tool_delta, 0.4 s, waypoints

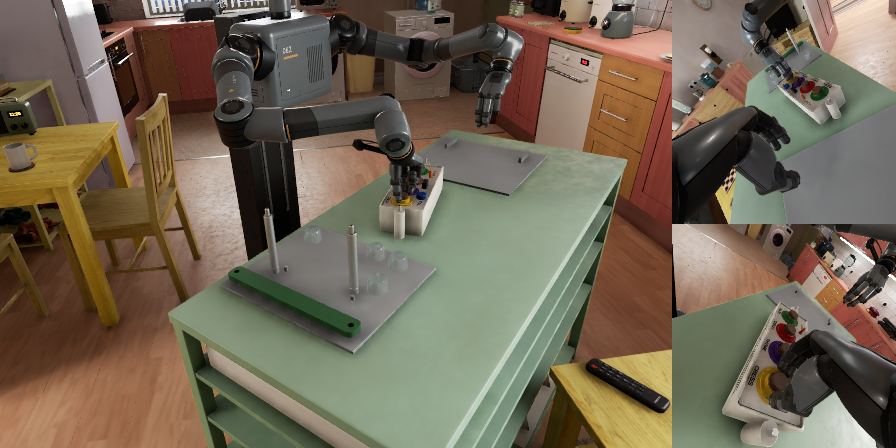R 141 549 1118, 0 100 0, 49 0 87, 34, tips 17 21 124, 26 72 125, 6 71 125, -13 41 58. L 418 462 1402, 0 100 0, 49 0 87, 43, tips 16 -17 124, 26 -76 125, 6 -76 124, -13 -40 66. Base. Camera 1512, -3 49 87, 100 5 0

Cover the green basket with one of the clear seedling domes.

R500499492500500500502t500500500i500501500m500502500r500498508 L500500500500500500501t500500500i500500500r500500499 B500500500
